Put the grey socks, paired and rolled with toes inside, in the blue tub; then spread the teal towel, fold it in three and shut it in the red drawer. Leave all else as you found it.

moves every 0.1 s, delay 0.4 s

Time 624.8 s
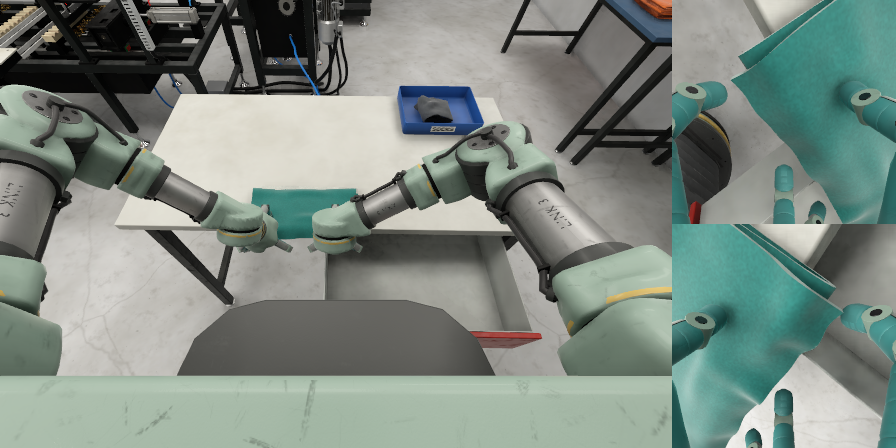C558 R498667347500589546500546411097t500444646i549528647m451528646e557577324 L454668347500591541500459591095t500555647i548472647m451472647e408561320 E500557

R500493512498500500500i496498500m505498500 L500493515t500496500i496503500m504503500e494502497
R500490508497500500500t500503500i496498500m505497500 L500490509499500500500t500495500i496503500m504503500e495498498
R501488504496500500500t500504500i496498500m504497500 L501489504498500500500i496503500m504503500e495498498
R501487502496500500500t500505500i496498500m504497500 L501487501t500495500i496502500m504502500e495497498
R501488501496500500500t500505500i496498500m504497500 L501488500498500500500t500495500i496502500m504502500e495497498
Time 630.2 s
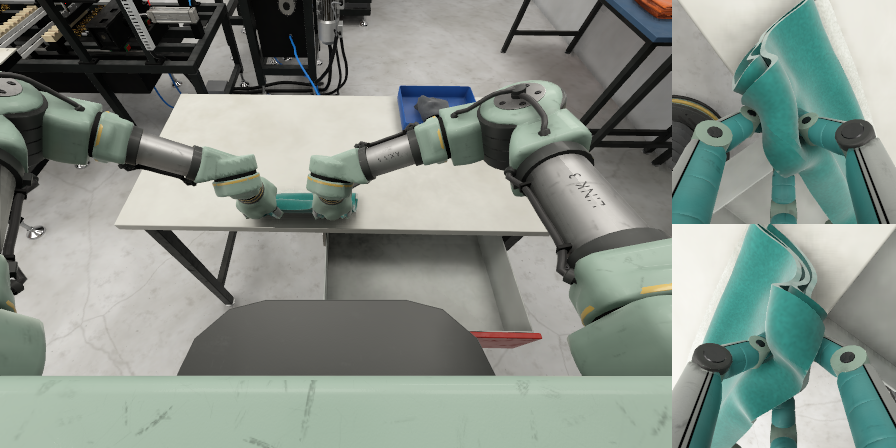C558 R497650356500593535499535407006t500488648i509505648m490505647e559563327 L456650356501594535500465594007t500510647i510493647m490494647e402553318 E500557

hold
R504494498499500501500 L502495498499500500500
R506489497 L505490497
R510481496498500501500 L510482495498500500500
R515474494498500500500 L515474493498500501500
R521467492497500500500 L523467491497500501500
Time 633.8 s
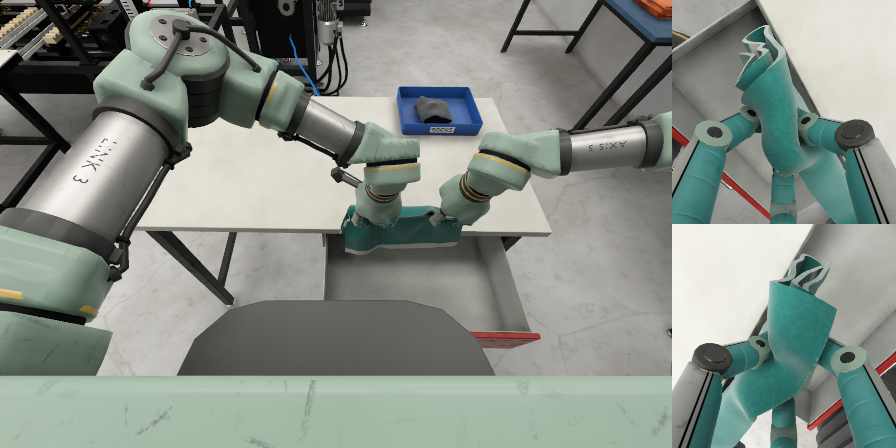C558 R559634339500597524499524403006t500489647i509506648m490505647e617546301 L519634339500597525501475597007t500510647i510493647m490493647e455546328 E500557

hold
hold
hold
hold
hold
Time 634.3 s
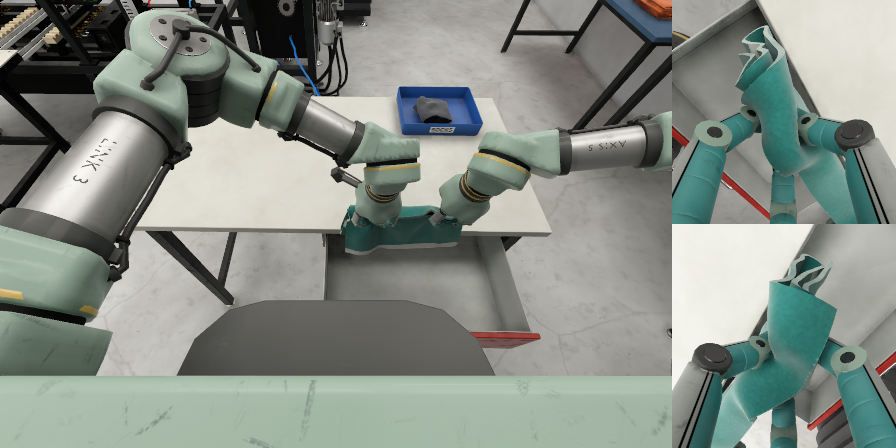C558 R559634339500597524499524403006t500489647i509506648m490505647e617546301 L519634339500597525501475597007t500510647i510493647m490493647e455546328 E500557

hold
R502504499 L501504499500499500500
R505512499 L504510499
R510524498 L509522499
R513536498 L514532499
R515548498 L516543498
R514557498501500500500e499535499 L515551499
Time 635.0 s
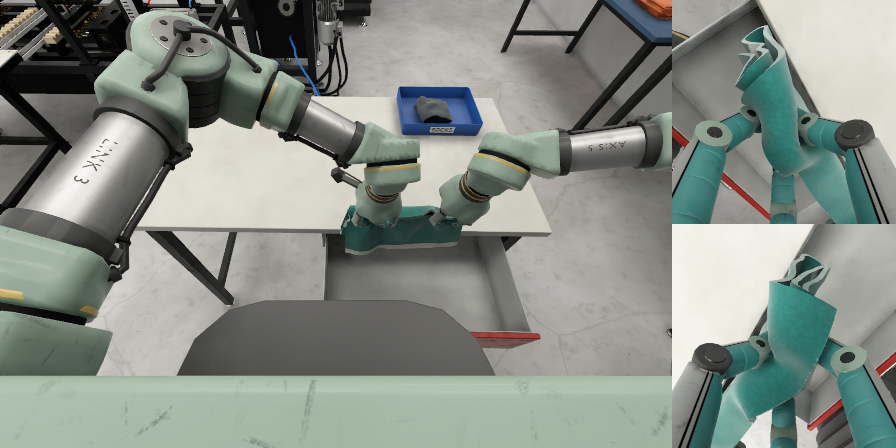C558 R559634339500597524499524403006t500489647i509506648m490505647e617546301 L519634339500597525501475597007t500510647i510493647m490493647e455546328 E500557

R510562498 L510556499
R505563498 L505558498
R502561496500500500500 L501557496
R500558493e487539503 L500554492500500499500
R499551486498500500500 L499548486499500500500
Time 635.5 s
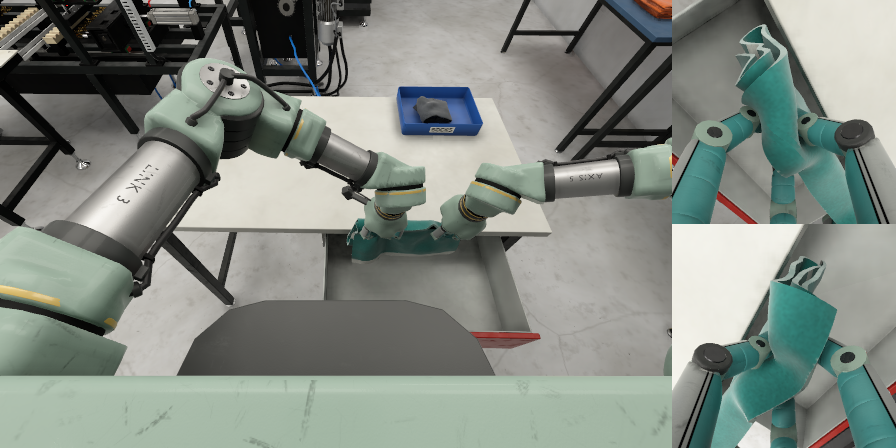C558 R564652339500597524499524403006t500489647i509506648m490505647e618556300 L524650340499597524500476597007t500510647i510493647m490493647e462557326 E500557

R499545480497500500500 L499542480497500500500
R499538475496500500500 L499537473495500500500
R499535471494500500500 L499535469494500499500
R499535469492500500500 L499536466492500499500
R499536469491500500500 L499539465491500500500
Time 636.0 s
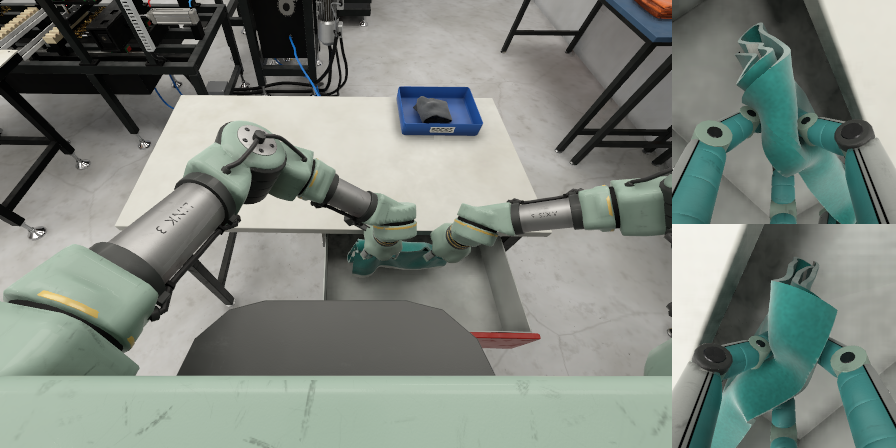C558 R565676337500597523499523403006t500489647i509506648m490505647e614571300 L526673337499597523500477597007t500510647i510493647m490493647e466575322 E500557

R499537470490500500500e487522501 L499540466490500500500
R499536472491500500500e486521501 L499541467491500500500
R499534474491500500500 L499539470492500500500
R499531476492500500500 L499536472493500499500e503535477
R500526479494500500500 L499531475494500499500e502531479
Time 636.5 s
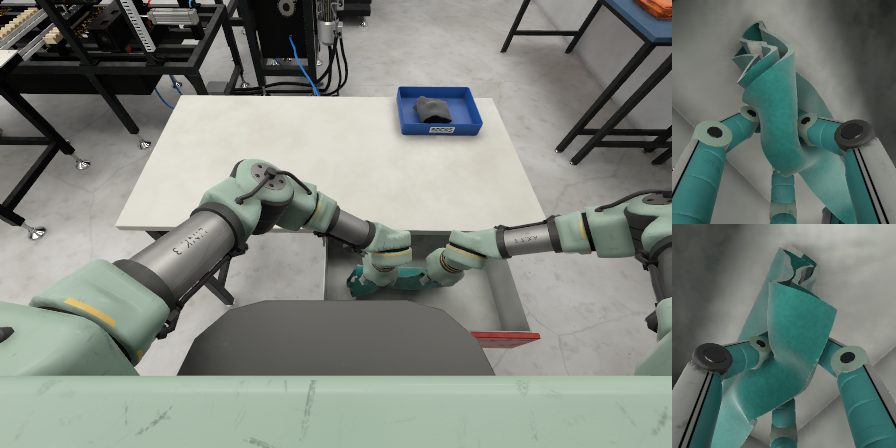C558 R565691326500599514499514401006t500489647i509506648m490506647e611582299 L526688325500599513500487599007t500510647i510493647m490493647e468588317 E500557

R500520482496500500500 L499526479495500499500e502526481
R499514486497500500500 L498519485497500500500
R499509491 L499513489498500500500
R499505494
L499503496
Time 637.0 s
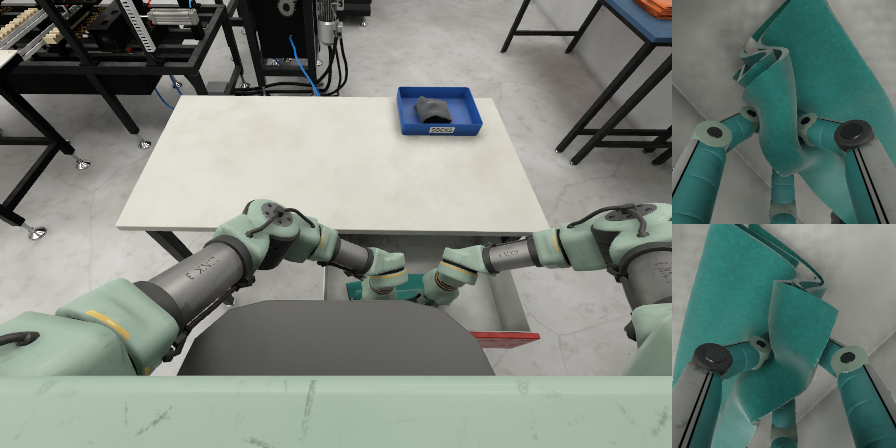C558 R565705316500600502499502400006t500489647i509506648m490506647e606590299 L526704313500600502500498600006t500509647i510492647m490493647e469601309 E500557

hold
hold
hold
hold
R499498497499500500500 L499499497
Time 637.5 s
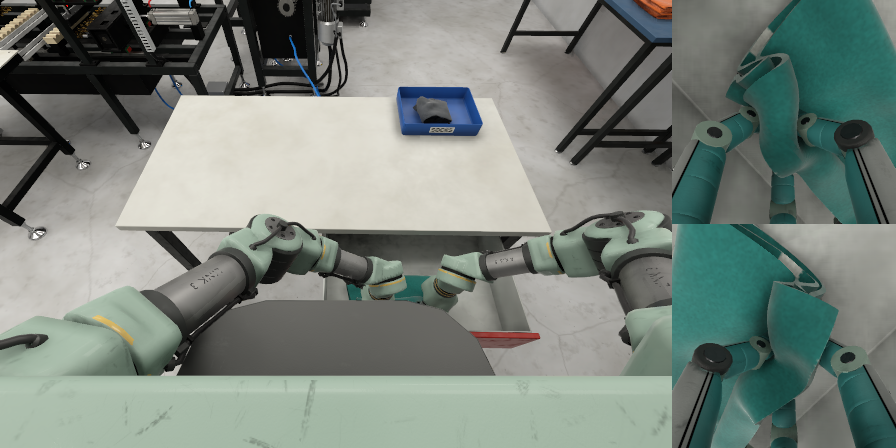C558 R565709313499600500499500400006t500489647i509506648m490506647e605593298 L525709310500600500500500600006t500509647i510492647m490493647e470606305 E500557

R499499495498500500500 L499499495499500500500
R500499492 L498500493498500500500
R500499490497500499500t500527482i466479470 L498500491497500500500t500474482i469520473m531520473
R501499490497500499500t500517489i477485481m521487483 L498500492497500500500t500485489i479514483m521514483
R500499492497500499500t500495497i500499495m500500496 L498499493497500499500t500506497i501502495m499501495
R501499494t500480500i518509499m484509500 L498499495t500521500i517492499m483492499
R500499495498500500500t500478500i520511499m481511500 L498499496498500500500t500523501i520490501m480489501
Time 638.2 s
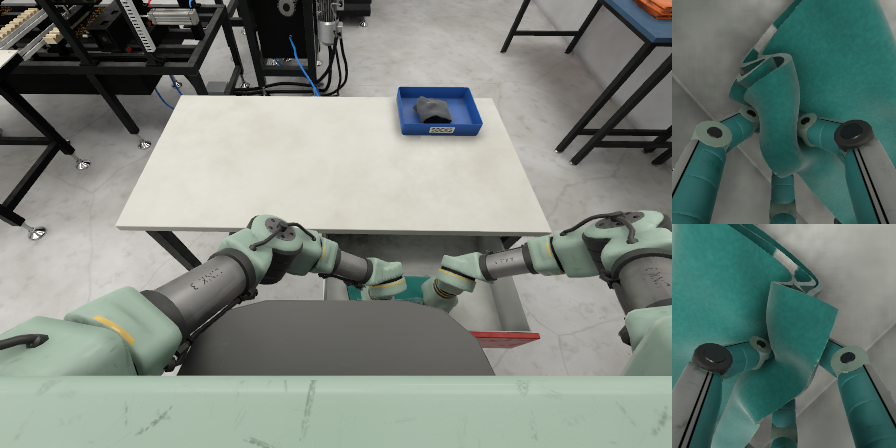C558 R565709312499600499499499400006t500489647i509506648m490506647e605593298 L525709309500600499500501600006t500509647i510492647m490493647e470606305 E500557

R501499495498500500500t500479501i521511500m481511501 L498499496498500500500t500521501i519489502m481489502
Rt500492500i509505500m491505500 L498499497498500500500t500507500i509495501m492495501
R501499496498500500500t500499500i502501500m498502500 L498499497498500500500i502499500m498499500
R500499496i498499500m502499500 Lt500498500m501501500
R500499496498500500500t500510497i487493496m513492496 L498499497498500500500
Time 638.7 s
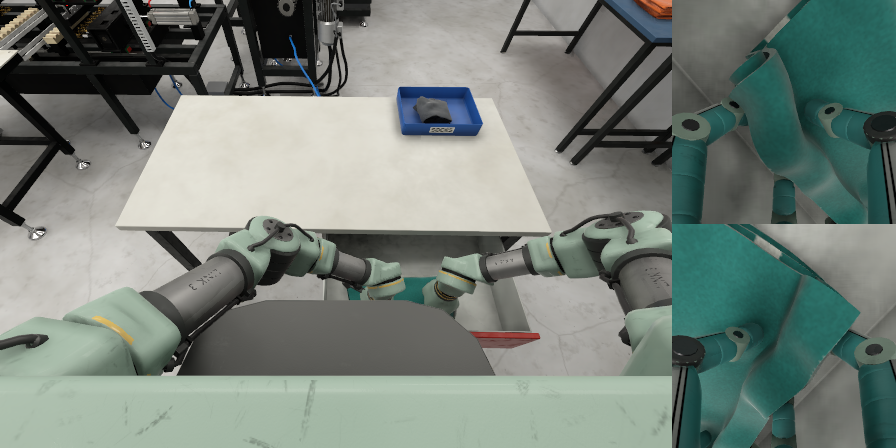C558 R566709309500600495499495400041t500470646i524514646m476514646e605593298 L525709307500600495500505600042t500530646i525486646m475486646e469607305 E500557

R500498496t500518494i477487491m523487491 L497499497
R500498495498500500500t500518494i479488491m521488491 L497498497498500500500
R501496494498500500500t500493503i510506504m490506504 L497497497498500500500i498501500m502501500
R501493492496500500500t500486505m481511507 L498492495496500500500t500495499i493504498m507504498
R501487490495500500500t500485505i519511507m480511507e507495497 L497487493495500500500t500490498i487507496m513507496
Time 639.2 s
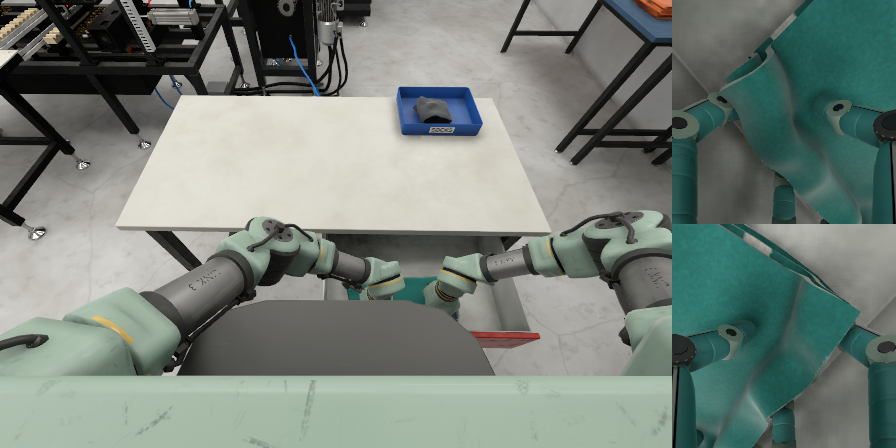C558 R566709308500600493499493400039t500471645i523513644m477513644e605593298 L525709306500600493500507600051t500534646i529483646m471483646e469607304 E500557

R501477489495500500500t500495501i508505502m492505502 L497477493495500500500t500500501i501499501m498499501
R501467490496500500500i502501500m498501500 L498467494496500500500i505497502m494497502
R501456494 L498456498
R500448499500500500500m501499500 L498448501500500500500
R502441505502500500500 L495441506503500500500t500501500m499499500
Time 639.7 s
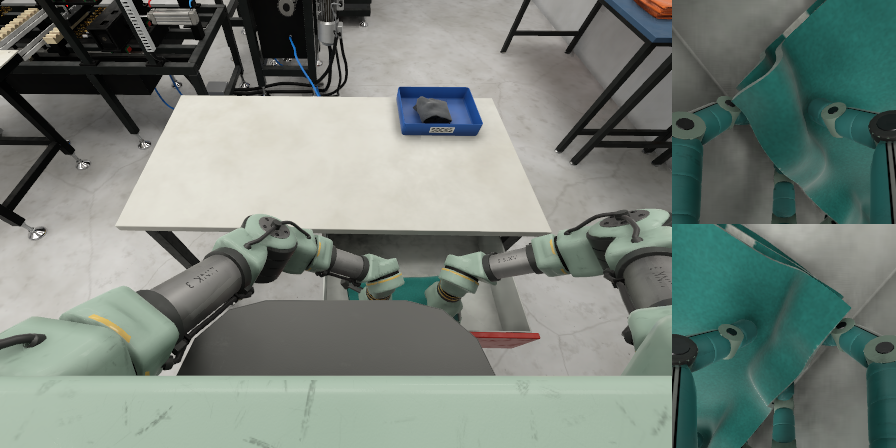C558 R567707305500599488499488401050t500467647i528516647m471517647e606592298 L524707304500599488500512599035t500527645i521488644m479488644e468607305 E500557

R504436510505500500500 L494436509505500500500
R505433513506500500500e523454495 L492432513506500500500
R506431515507500500500e522453493 L492431515506500500500
R506432515507500499500 L491432516507501500500
R507435514506500499500 L492436515507501500500
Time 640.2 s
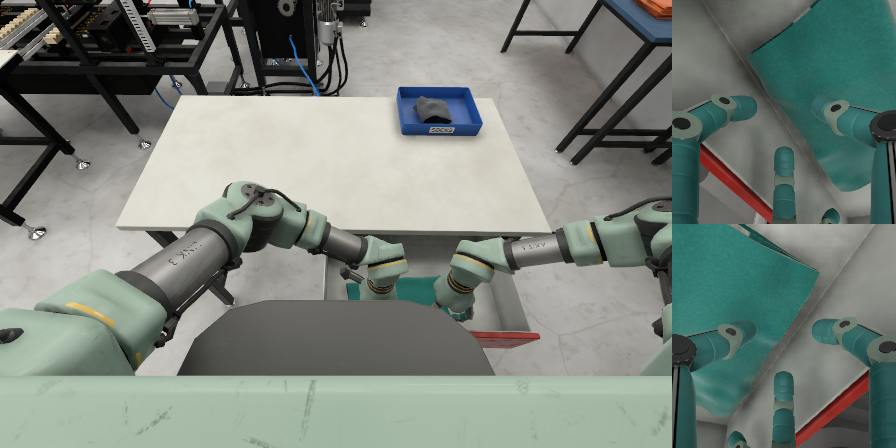C558 R568689304500599487499487401050t500467647i529517647m471516647e614582296 L523689304500599488500512599049t500533647i528484647m472484647e463596314 E500557

R505447511505500499500 L493447512506500500500
R503460508504500500500 L495460509
R501476504 L496476504502500500500
hold
hold
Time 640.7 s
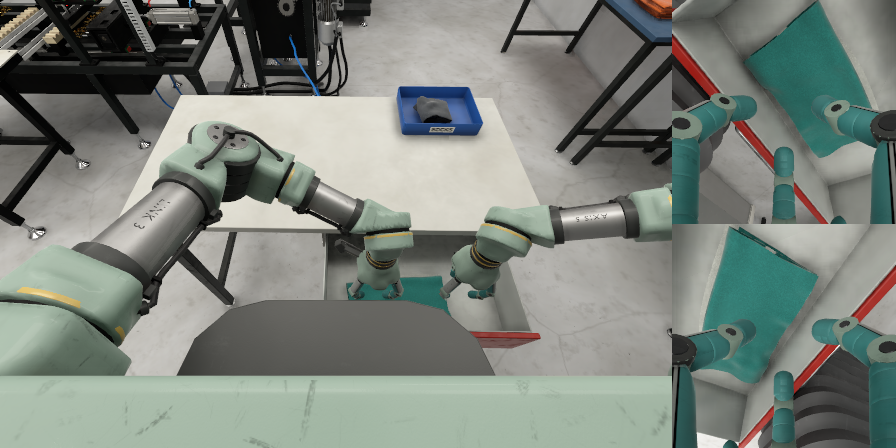C558 R570664310500600496499496400050t500467647i529517647m471516647e623564293 L520664310500600496501504600050t500533647i528484647m472484647e457576324 E500557

hold
hold
R502500495500504501500t500504500i496498500m504498500 L491497500
R506502489499509503500t500510500i495497500m505497500 L481496502
R512506478499518506500t500505500m505497500 L464493505
R517509469498526509500t500505500i495497500m505497500 L449491507
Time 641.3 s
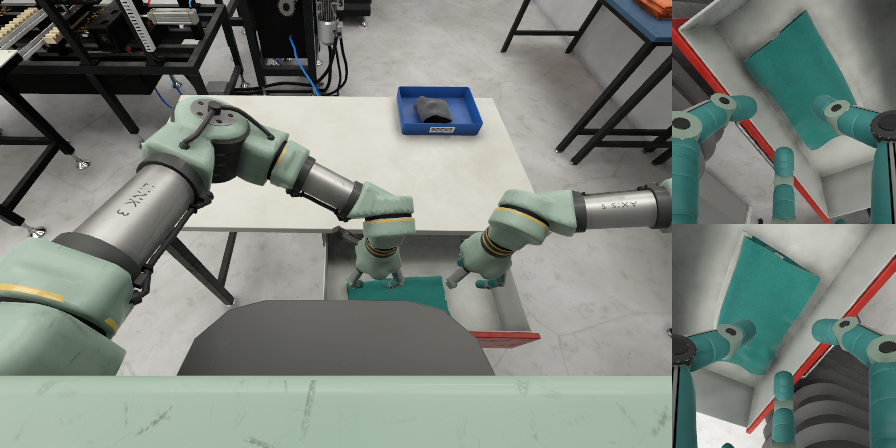C558 R571654313500600500499500400050t500467647i529517647m471516647e626558290 L519654313500600500500500600050t500533647i528484647m472484647e455568326 E500557

R522511462497533511500t500503500i495497500m505498500e529507444 L437489509
R524512458497537513500t500504499i495497498m505497498e528504437 L431488509
R526512456497539513500t500512495i486492493m514492493 L427488510
R526513455497539513500t500501500i499500500m501500500 L427488510500500501500
R526513455497539513500m497502502 L432489509e438480487
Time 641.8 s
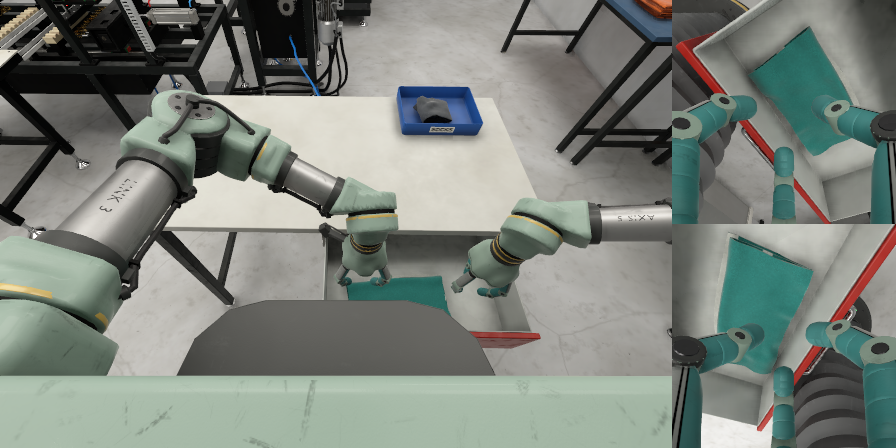C558 R574655309496600499488498401039t500474647i524514647m476514647e631560282 L513653314500600500501500600050t500533647i528484647m472484647e446566327 E500557

R525515456497538514500t500494503 L440490508e445482485
R522521460499534515500 L455492505e462485488
R519530464501529516500 L471494503
R513544471505521517500 L484497501
R509555478509515517500
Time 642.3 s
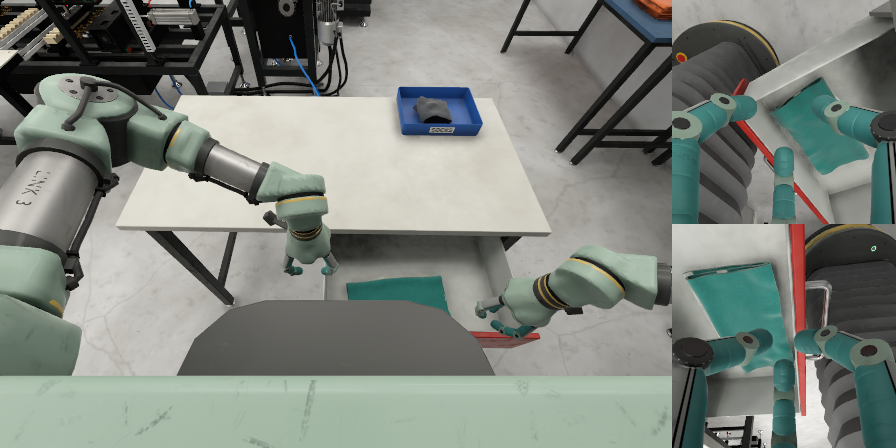C558 R584662291476597502438487423024t500480646i517510645m483510645e641560256 L483649319500600500501500600050t500533647i528484647m472484647e419559325 E500557

R505562484511510516500e489541532
R503566487511507515500e483556532
R499563488509504512500e479563524
R497558490506503509500e477561516
R497546494e480549511
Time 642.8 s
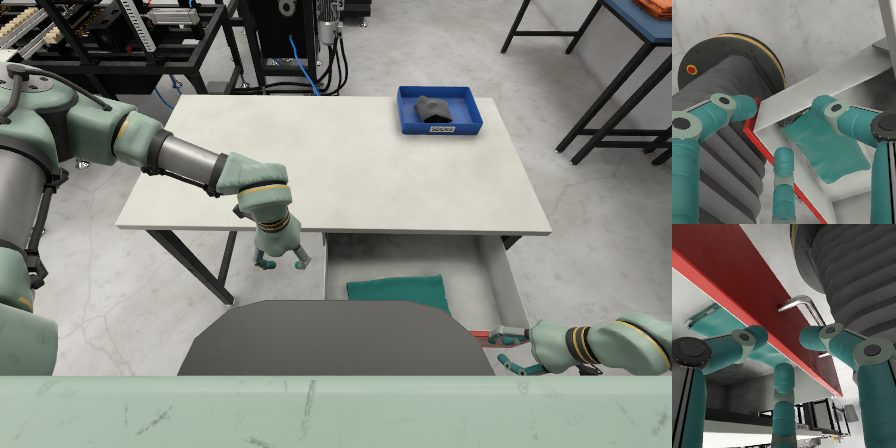C558 R591675279458589516418471451030t500477647i519512646m480512647e643561246 L471646322500600500501500600050t500533647i528484647m472484647e408555322 E500557

R498533497
R498519499
R499509499501500499500
R499502500
hold
